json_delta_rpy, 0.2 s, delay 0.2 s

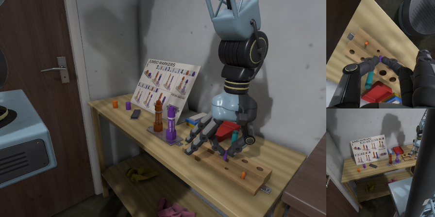R 572 -254 883, 1 0 -100, -59 81 -1, 3, tips 0 -15 175, 30 107 171, 0 11 177, -30 111 168. Camera 134 -455 1179, 63 69 -36, 74 -67 1

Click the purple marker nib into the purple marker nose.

{"arm": {"position": {"x": 1.6, "y": 34.4, "z": 38.9}, "grip": 0.00, "ring": {"ring_x": 0.0, "ring_y": -4.6, "ring_z": 2.6}}}
